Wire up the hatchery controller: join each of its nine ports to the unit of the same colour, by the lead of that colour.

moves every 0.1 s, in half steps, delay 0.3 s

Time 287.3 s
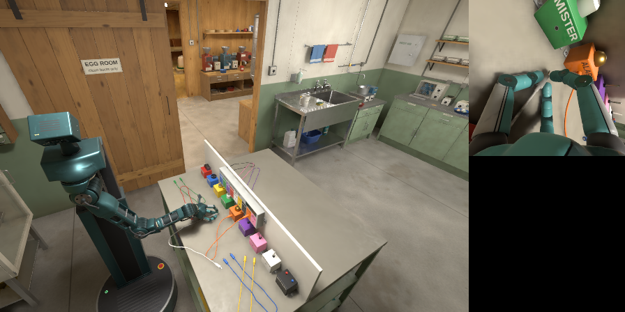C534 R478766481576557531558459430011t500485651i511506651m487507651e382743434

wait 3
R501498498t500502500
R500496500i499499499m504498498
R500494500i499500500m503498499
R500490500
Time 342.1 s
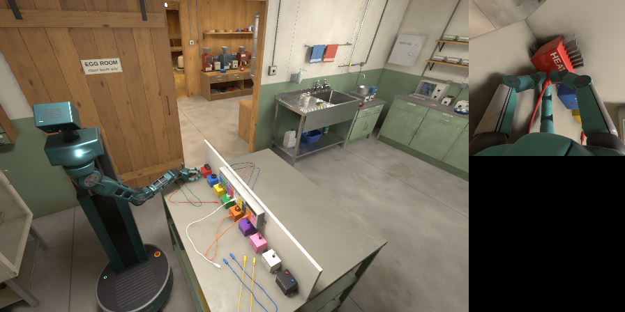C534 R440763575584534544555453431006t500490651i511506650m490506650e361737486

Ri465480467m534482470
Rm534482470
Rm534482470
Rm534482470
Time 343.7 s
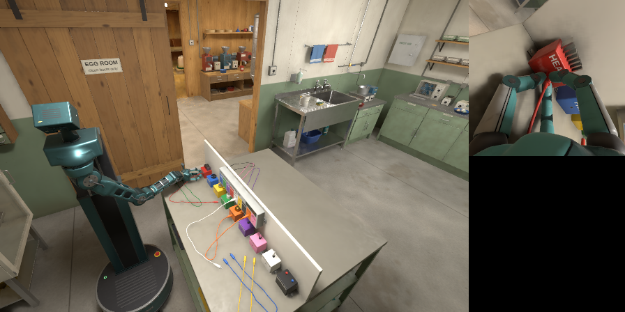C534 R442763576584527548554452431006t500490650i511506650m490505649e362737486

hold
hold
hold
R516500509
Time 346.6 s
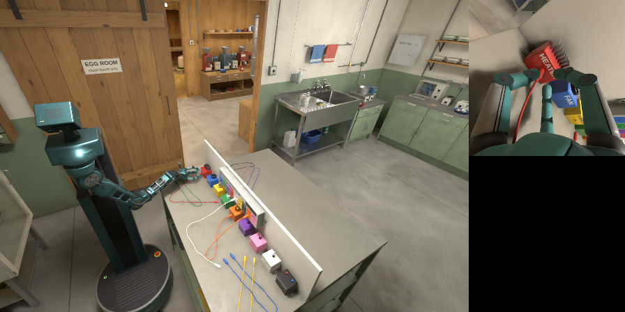C534 R437755570584526548554452431027t500478652i519511652m481511653e356742479

R534504398495524515500
R536506396497526516500
R534506395496526517500
R536506394496526517500
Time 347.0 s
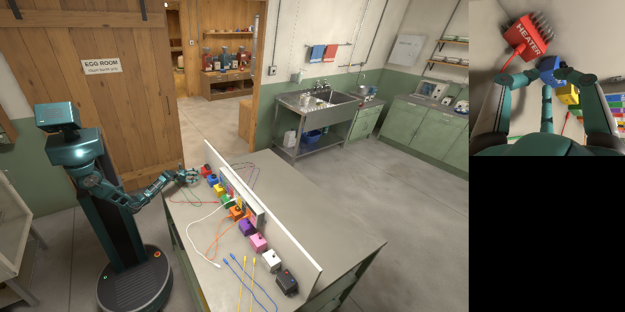C534 R441753552587535535548455425027t500478652i519511652m481511653e356745473

R537506395496526517500
R536506396494526516500
R536506399494526516500
R531504414497522513500
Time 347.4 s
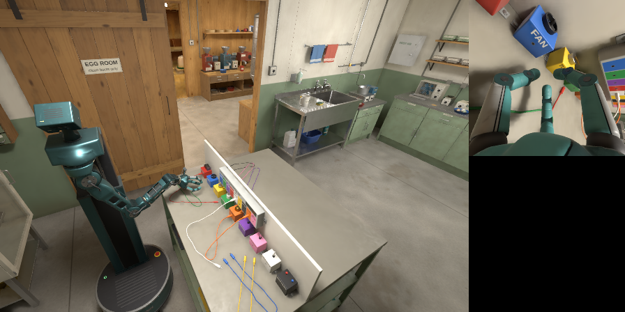C534 R449754529587546518539458418027t500478652i519511652m481511653e357745467

R523504433497518510500
R512502461498510506500
hold
R500500500
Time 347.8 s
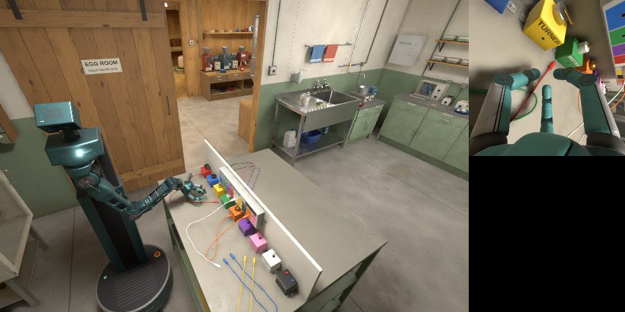C534 R456756509583556502529459413027t500478652i519511652m481511653e361745464

hold
hold
hold
R512504502
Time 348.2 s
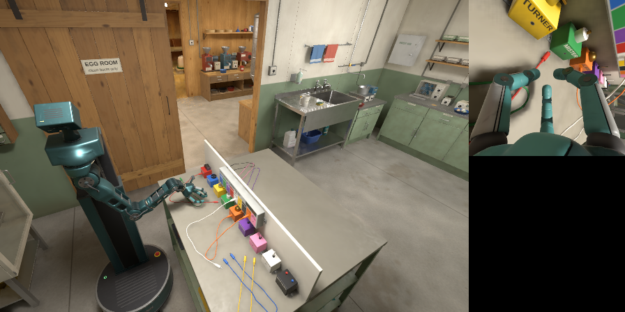C534 R457756506582557499528459413027t500478652i519511652m481511653e362745464

R526508504
R546510505500498500500
R560514507500496500500
R562518508
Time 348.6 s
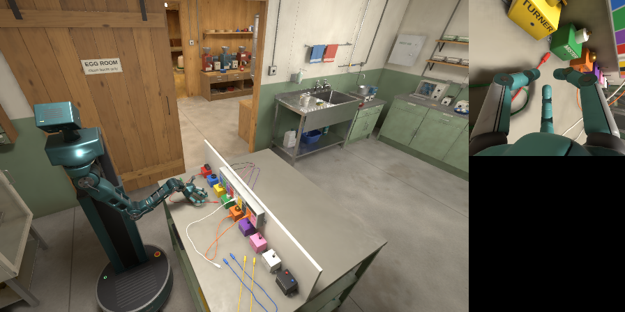C534 R460757506582557499528459413027t500478652i519511652m481511653e363744465

R557520507500496500500
R541520504
R527520502
R514516502
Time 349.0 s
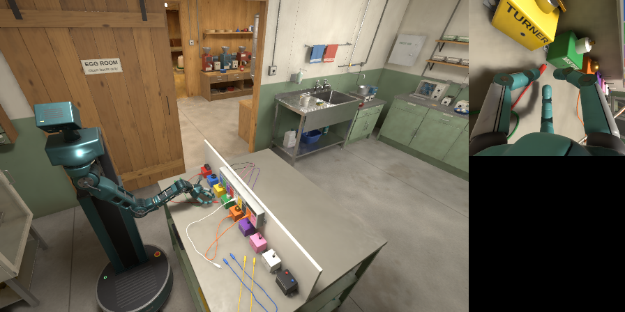C534 R471760508582557500529459414027t500478652i519511652m481511653e370740466

R507512501
R503512500
R500514500t500503500i498499500m503499500
R498512499t500508500i493496500m507496500
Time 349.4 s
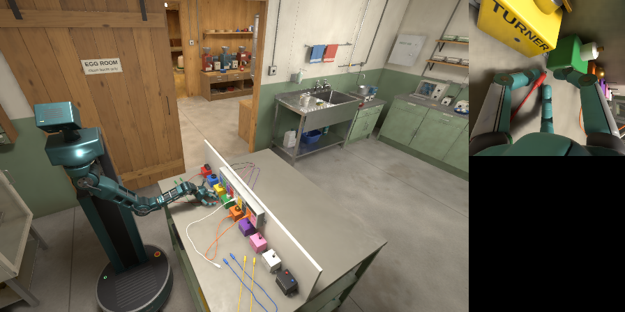C534 R476764508582557501530459414027t500478652i519511652m481511653e375737467

R498510499t500502500i499499500m502499499
R498510499t500503499i495497498m505497498
Rt500503499i495497498m505497498
R498508499
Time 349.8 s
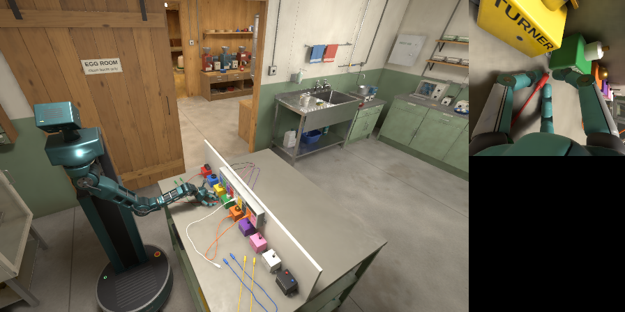C534 R477766508582557502530459414018t500483652i515509652m485508653e375738467

hold
hold
R500504500
hold
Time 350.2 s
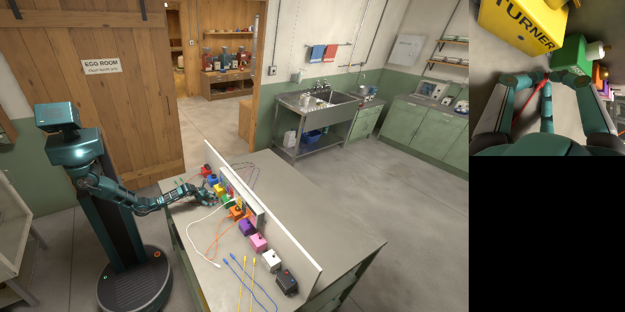C534 R476766508582557502530459414011t500485652i510506650m487507652e374738467

R501502498
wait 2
R498500499t500502499
R498498499t500503499i499499500m505497498
R500494500t500502499m504498498
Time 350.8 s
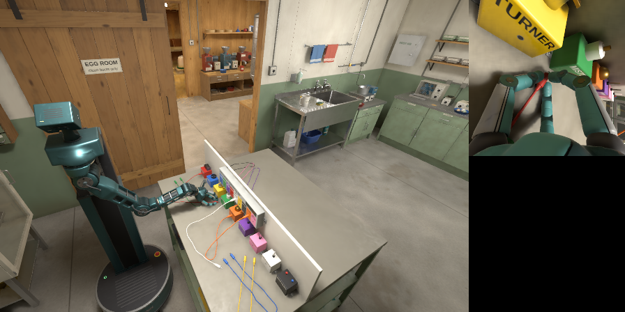C534 R476766508582557501530459414011t500485652i510506650m487507652e375738467

R500490500i501500500
R500486500i501500500
R500484500m503498499
R500480500
R500476500
